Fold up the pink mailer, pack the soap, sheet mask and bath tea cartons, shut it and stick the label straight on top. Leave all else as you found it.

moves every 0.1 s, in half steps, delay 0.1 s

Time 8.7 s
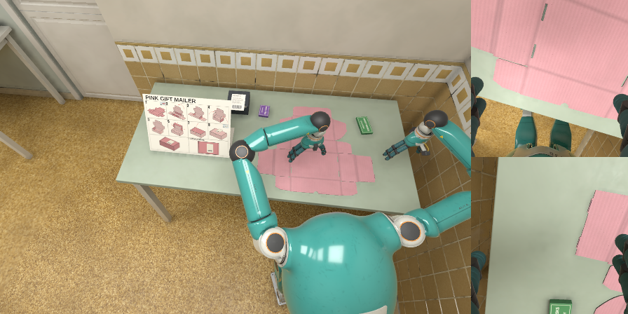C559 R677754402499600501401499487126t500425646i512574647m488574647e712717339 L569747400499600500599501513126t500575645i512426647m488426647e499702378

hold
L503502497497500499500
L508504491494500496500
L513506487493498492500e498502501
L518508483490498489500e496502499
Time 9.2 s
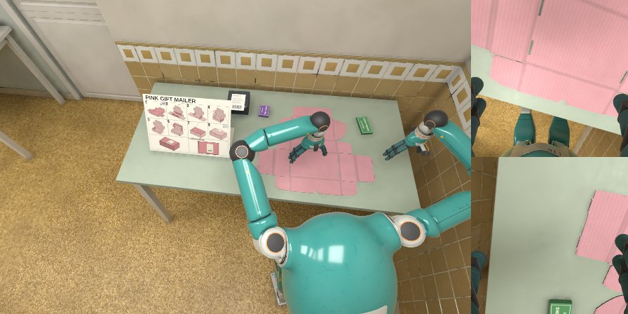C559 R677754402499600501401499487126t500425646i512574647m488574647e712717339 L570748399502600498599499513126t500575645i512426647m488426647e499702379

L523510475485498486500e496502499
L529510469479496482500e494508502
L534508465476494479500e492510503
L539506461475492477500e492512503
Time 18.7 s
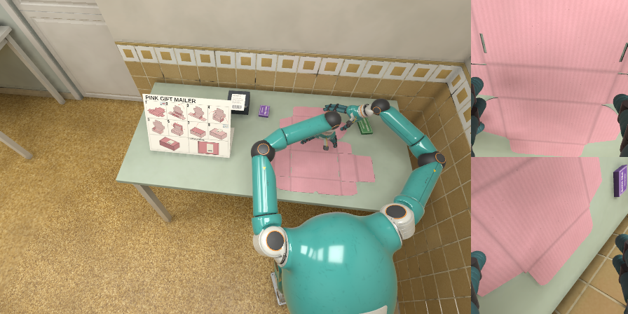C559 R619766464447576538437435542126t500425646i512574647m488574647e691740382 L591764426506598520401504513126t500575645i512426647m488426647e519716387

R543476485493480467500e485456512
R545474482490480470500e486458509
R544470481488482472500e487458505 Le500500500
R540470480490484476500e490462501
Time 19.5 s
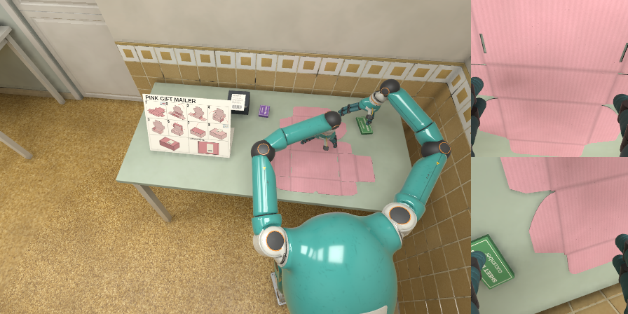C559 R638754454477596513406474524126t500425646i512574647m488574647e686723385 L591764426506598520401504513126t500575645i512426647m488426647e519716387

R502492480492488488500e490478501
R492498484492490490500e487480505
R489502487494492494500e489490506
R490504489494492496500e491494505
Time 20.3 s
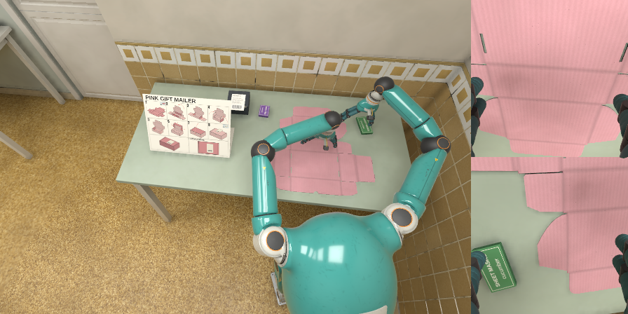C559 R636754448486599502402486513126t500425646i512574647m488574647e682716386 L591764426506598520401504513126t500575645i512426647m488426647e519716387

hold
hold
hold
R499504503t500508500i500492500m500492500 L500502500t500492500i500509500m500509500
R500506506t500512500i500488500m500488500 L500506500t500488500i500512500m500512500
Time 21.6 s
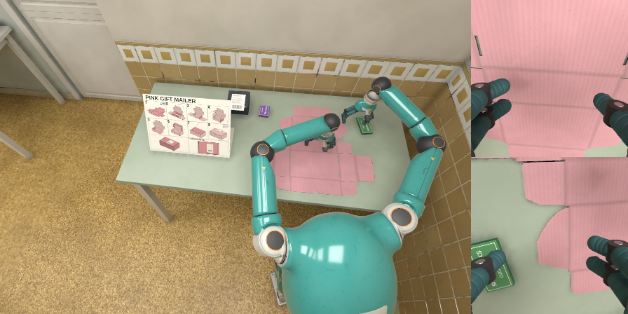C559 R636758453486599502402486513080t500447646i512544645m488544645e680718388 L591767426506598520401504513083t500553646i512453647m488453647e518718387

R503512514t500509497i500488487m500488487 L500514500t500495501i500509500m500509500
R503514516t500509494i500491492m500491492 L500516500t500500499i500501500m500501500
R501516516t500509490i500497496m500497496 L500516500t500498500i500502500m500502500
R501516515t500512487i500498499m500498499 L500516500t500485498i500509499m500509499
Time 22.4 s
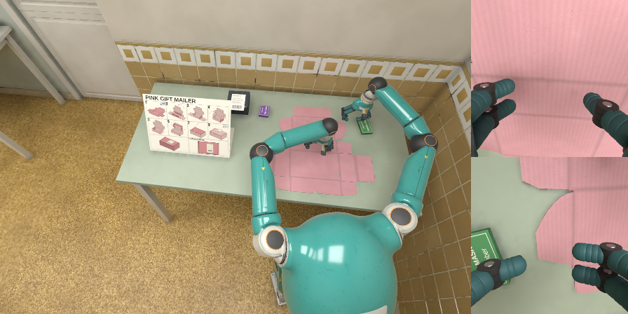C559 R637764459486599502402486513039t500471632i512527630m488527630e676721391 L591775426506598520401504513071t500544646i512456647m488456647e518721388

R501518515t500500495 L500538500
R500518513t500504495 L500536500
R502520512t500501499 L500524500
R501520510t500508497i500494498m500494498
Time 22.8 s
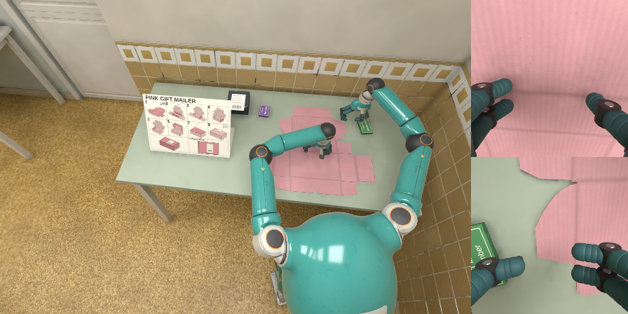C559 R637768462486599502402486512041t500470630i512528631m488528631e674723393 L591783426506598520401504513074t500546645i512455647m488455647e517726389

R501520510t500501500i500501500m500501500
R501522510i500501500m500501500
R501522508i500503501m500503501
R500522506t500499500
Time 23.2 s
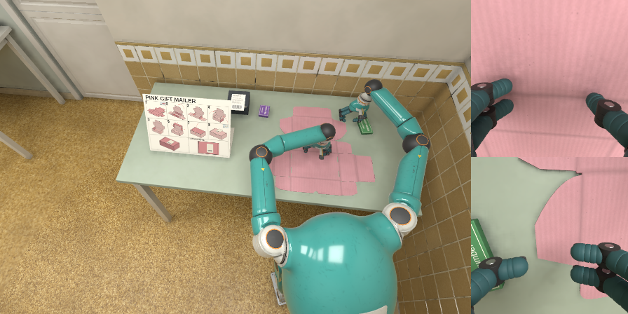C559 R638773465486599502402486512038t500471630i512527630m488527630e672725394 L591783426506598520401504513074t500546645i512455647m488455647e517727389

R501524504e501504502
R501526502e501504502
R500528500
R500536500
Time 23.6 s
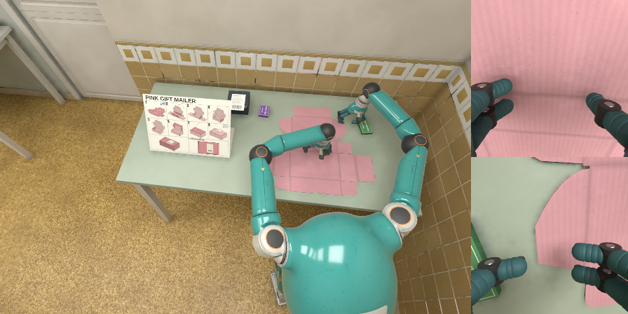C559 R638779465486599502402486512040t500471629i512528631m488528631e672727395 L591783426506598520401504513074t500546645i512455647m488455647e517726389

R500538500
R500536500
R500520500
R500506500
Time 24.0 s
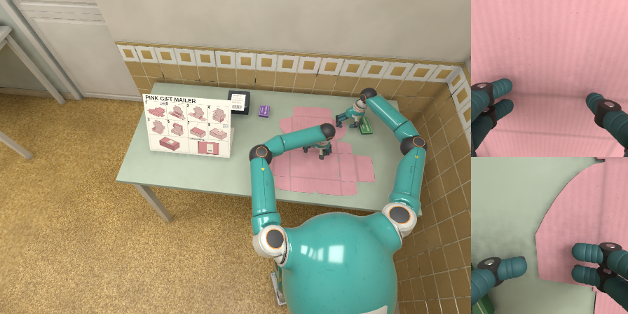C559 R638787465486599501402486513040t500471629i512528631m488528631e673731395 L591783426506598520401504513074t500546645i512455647m488455647e517726389

hold
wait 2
L500506500
L500512500
L500514500
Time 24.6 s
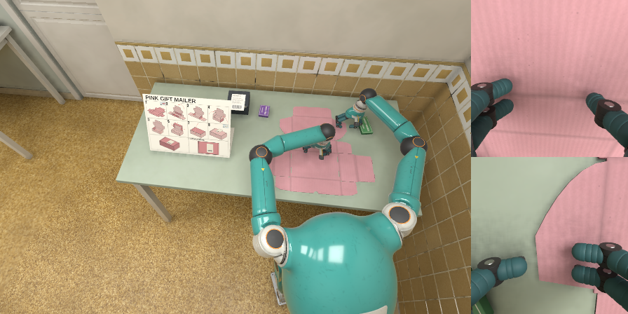C559 R638787465486599502402486512040t500471629i512528631m488528631e673731395 L591784426506598520401504513074t500546645i512455647m488455647e517727389

L500514500
L500514500
L500512500
L500518500
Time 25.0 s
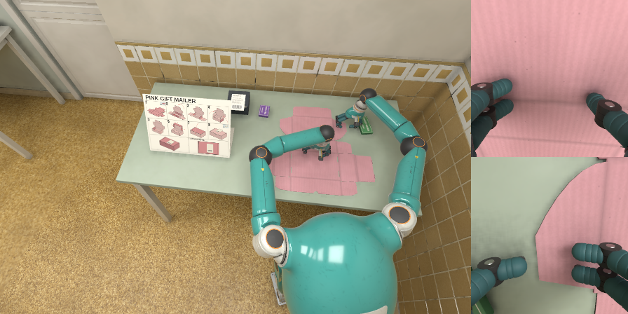C559 R638787465486599502402486512040t500471629i512528631m488528631e673731395 L591786426506598521401504513075t500546645i512455647m488455647e517728389

L500524500
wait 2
R498502501 L500526500
R496504499 L500530500t500499501i500499501
R497506499 L498532501
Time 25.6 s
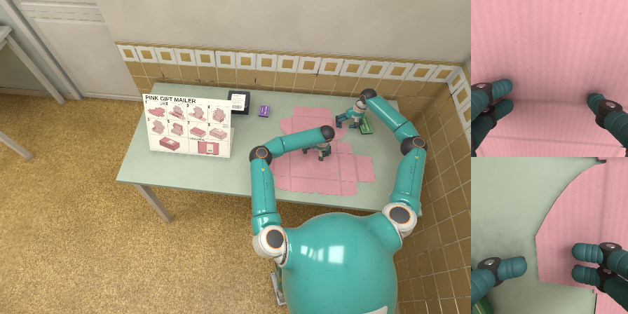C559 R637787465486599502402486512040t500471629i512528631m488528631e673731395 L591786426506598521401504513075t500547645i512455646m488455647e518728389

R501510502 L498534501
R501512504 L498536501i500498501
R499514503 Lt500498501i500498502
R499514503
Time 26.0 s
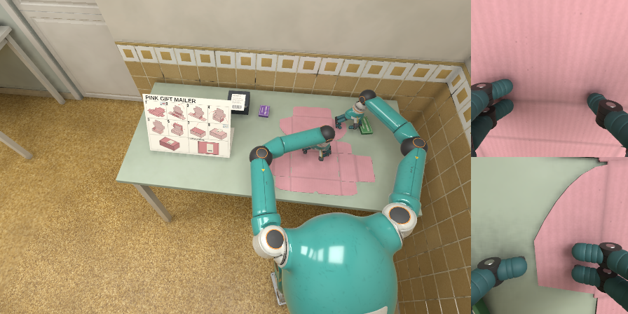C559 R637788465486599502402486512040t500471629i512528631m488528631e673732395 L592786426506598521401504513075t500547645i512456646m488455647e518728389

R501514502
R501514504 Li500497502
R499502504
Rt500499502
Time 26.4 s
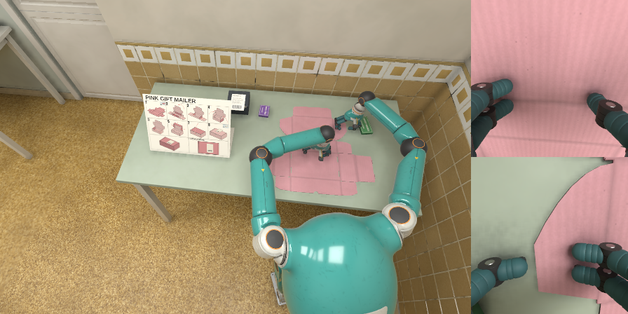C559 R637790464486599502402486513039t500472628i512528631m488528631e673733395 L591786426506598521401504513075t500547645i512455646m488455647e518729389

Lt500497502
hold
hold
hold
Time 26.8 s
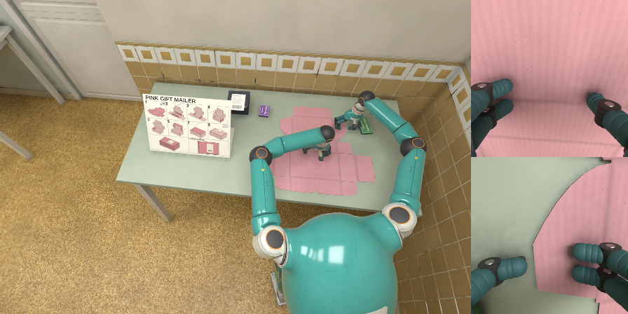C559 R637789465486599502402486512039t500471629i512528631m488528631e673733395 L591786426506598521401504513075t500547646i512455647m488455647e518728389

hold
R501506502t500499500 Lt500497500i500496501
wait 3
R499506504t500499501
R498506505
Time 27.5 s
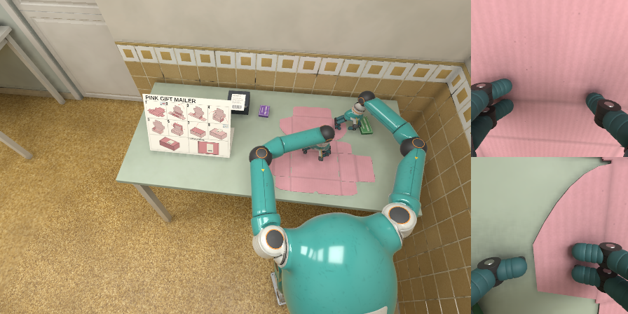C559 R637790464486599502402486512040t500471629i512528631m488528631e673733395 L591786426506598521401504513075t500546646i512455646m488455647e517728389

R493506504
R489506506
R487506505
R487506505
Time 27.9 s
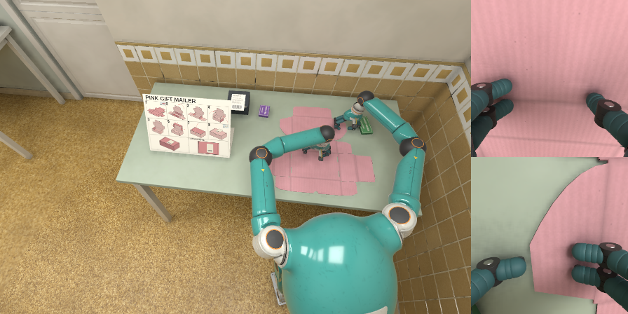C559 R636790465487599502402486512040t500470629i512528631m488528631e672733395 L591786426506598521401504513075t500546646i512455646m488455647e517729389

R487506505 Lt500498501
R487506505
R503504503t500501501
R505506502t500503501
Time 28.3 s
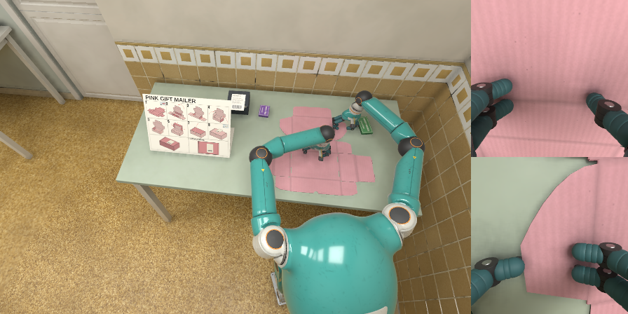C559 R634789465487599502402487513042t500468630i512528631m488528631e671733396 L591786426506598521401504513075t500547646i512455646m488455647e517729389

Rt500503501 Li500496502
Lt500498500
hold
hold
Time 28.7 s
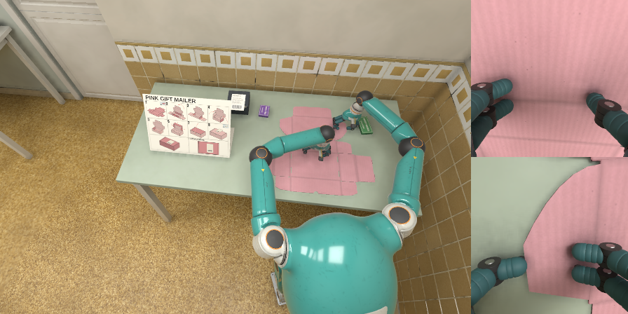C559 R635789465487599502402487512040t500471630i512528631m488528631e672733395 L591786426506598521401504513075t500547646i512455647m488455647e517729389

R495506504
R493504504t500501500 Li500495501
R493500504
R493496504 Lt500497501
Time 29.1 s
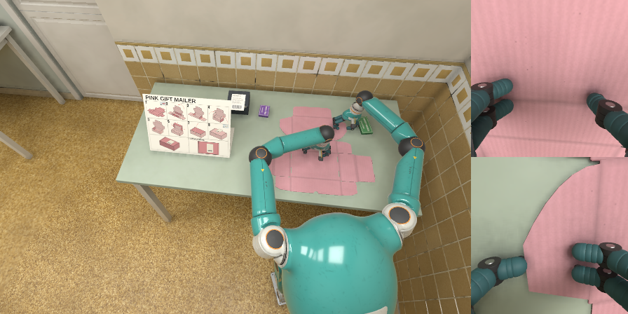C559 R635789465487599502402487513040t500471630i512528631m488528631e672733395 L591786426507598521401504513075t500547645i512455647m488455647e517729389

R493492504
R493488504t500502499
R491484505t500503498
R489480506
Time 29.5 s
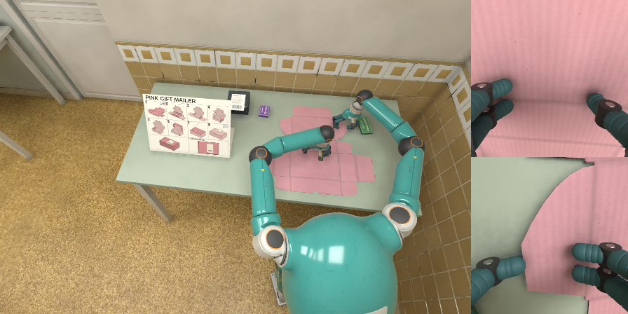C559 R634788465487599502402487513041t500469631i512528631m488528631e671732396 L591786426507598521401504513075t500547645i512455647m488455647e517729389

R487478505t500504498 Li500495501
R483476506 Lt500497501
R479474507t500506497
R475476507t500507497 Li500494501
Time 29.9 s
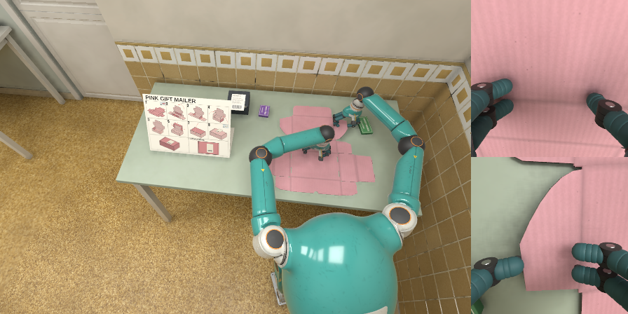C559 R633783465487599502402487513043t500468631i512528631m488528631e670730396 L591786426507598521401504513075t500547645i512455647m488455647e517729389

R473478507t500507497
R473482507t500507498
R489486506t500507498 Lt500497501
R505488502
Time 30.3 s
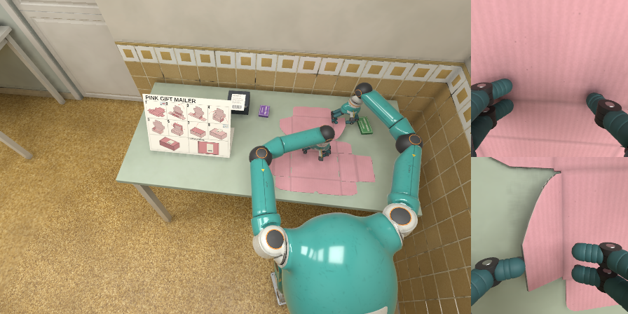C559 R629777466487599502402486513041t500470628i512528631m488528631e667728397 L591786426506598521401504513075t500547645i512455646m488455647e517729389

R511492502t500501500
Rt500497502
Rt500496502
hold
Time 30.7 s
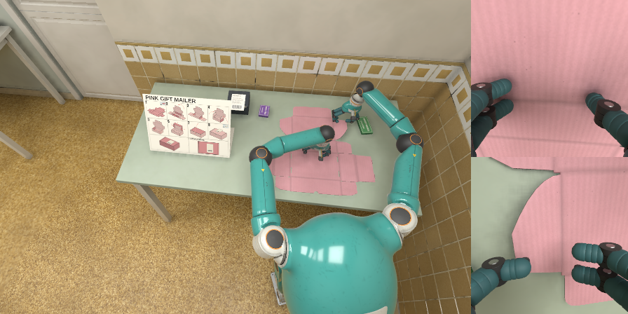C559 R630775465486599502402486512036t500474628i512528631m488528631e668727397 L591786426506598521401504513074t500546646i512454646m488455647e517728389

Lt500498501
hold
R502504506
hold
R502504506
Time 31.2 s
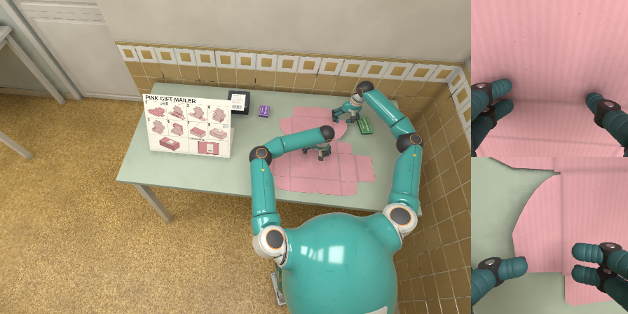C559 R630775466486599502402486512039t500472629i512528631m488528631e667727397 L591786426506598521401503513074t500546646i512454646m488455647e517728389

hold
R499504504
Lt500499501
R502500506501508504500t500494502i500506503m500506503 L500528500
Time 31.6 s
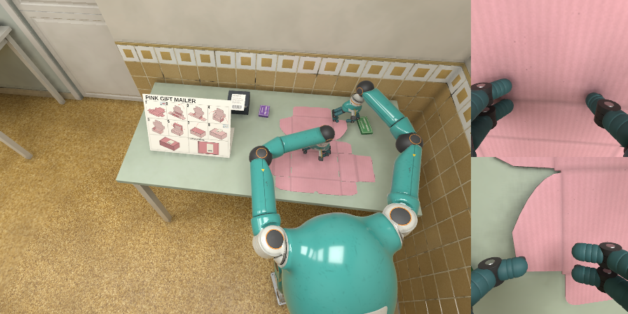C559 R630775466486599502402486512039t500472629i512528631m488528631e667727397 L591786426506598521401503513074t500546646i512454646m488455647e517728389

R506490513503524514500t500491508i500515514m500515514 L500506500
R510480518504538524500t500479516i500517514m500517514 L499486498
R511472519507550532500t500480513i500519511m500519511e545494478 L499472496502498499500i500497501
R512470517507556533500t500486507 L487468481508498497500t500501499i500503500
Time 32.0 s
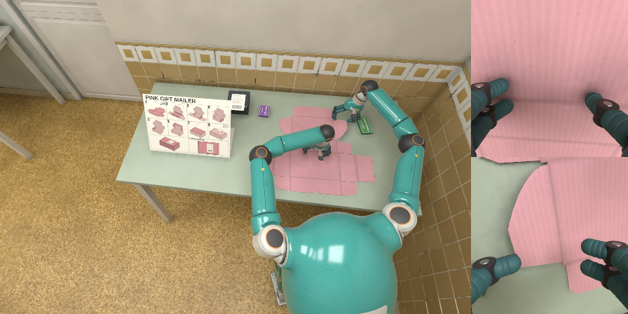C559 R631773469477597507407476528063t500461638i512541642m488541642e671728395 L591785426506598520401503513076t500545647i512450647m488455647e517728389

R512478515505552532500 L465480448515500495500i500505499
R509488514503546533500 L449492427521498495500
R517496511498544539500t500499500 L440496411527498493500
R526504508494546544500t500499500 L438496405529498492500
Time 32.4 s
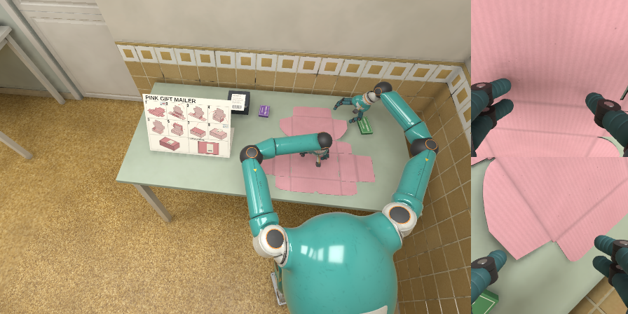C559 R633767473459589523434454559089t500447645i512553647m488553647e681728390 L585780416509595531401505512075t500546646i512454647m488455647e506724387

R538512506490548552500 L454502429520500495500
R546516503486550558500e554526454 L480508467508500499500e480494492
R550522504483548561500e548526456 L495514491
R551524501484544558500 L500516500
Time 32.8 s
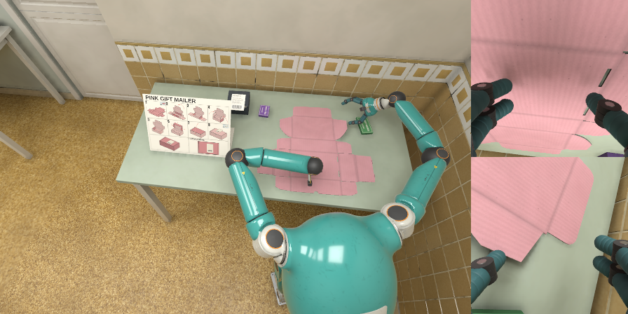C559 R640769474439571535480443580090t500446645i512553647m488553647e692733381 L575780402513588545401508513074t500546646i512455647m488455647e494723384

R545524501486538551500 L500512500
R536524500487530543500
R523526499493520528500e517538477 L500502500
R508528499496510514500e508540487
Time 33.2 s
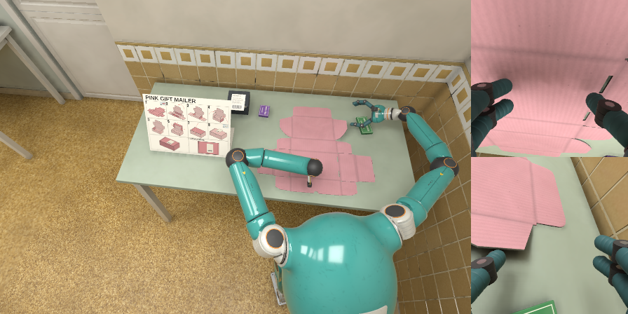C559 R649773475428551547522453585090t500446645i512553647m488553647e700740373 L575782402512588545401507513074t500546646i512455647m488455647e494723384

R498534501e498534501
R492532503e496530499
R494524500e497522499
hold
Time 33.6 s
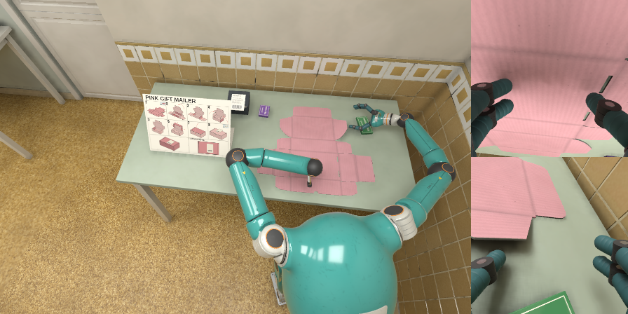C559 R650780475427546551532458585090t500446645i512553647m488553647e701747371 L575782402512589545401507513074t500546646i512455647m488455647e494723384

hold
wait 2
R499500498
R499498496
hold
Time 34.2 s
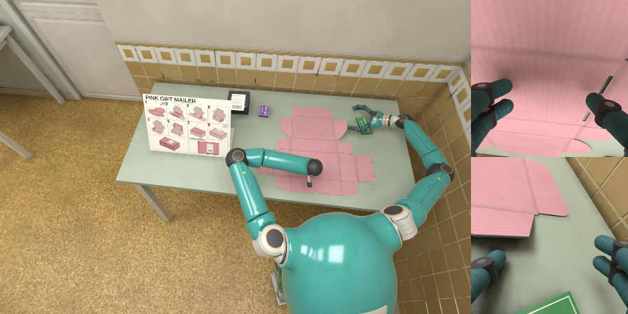C559 R650781475427546551532458585090t500446645i512553647m488553647e701748371 L575782402512589545401507513074t500546646i512455647m488455647e494723384

hold
hold
L500502500
L500508500
L500512500
